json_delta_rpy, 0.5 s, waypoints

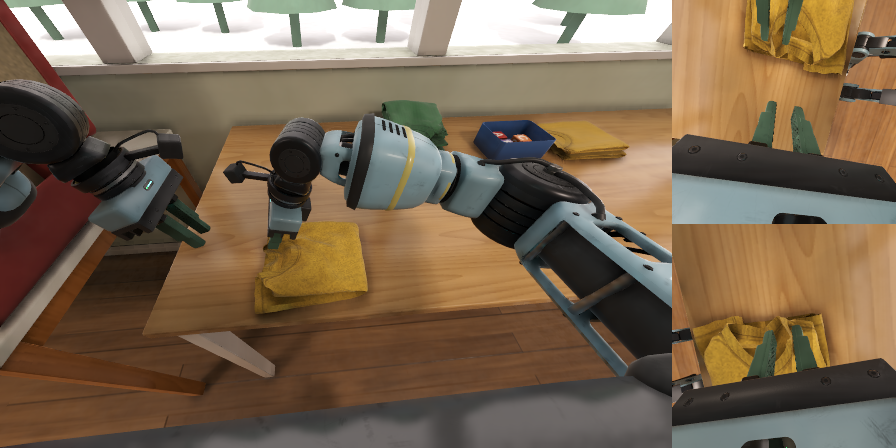R 500 95 47, 0 37 -93, 100 7 2, 22. L 470 207 112, 0 -34 -94, -100 1 0, 20. Base. Head -5 50. Camera 218 -7 415, 64 -6 -77, -9 -100 0

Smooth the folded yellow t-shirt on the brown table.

{"right": {"position": {"x": -20.1, "y": -4.1, "z": 13.2}, "rotation": {"roll": -0.1, "pitch": -0.3, "yaw": 0.1}}, "left": {"position": {"x": 0.2, "y": -0.5, "z": -0.4}}, "base": {"forward": -0.8, "left": 0.0, "turn_left": 0.0}, "head": {"pan": 0.0, "tilt": -0.3}}
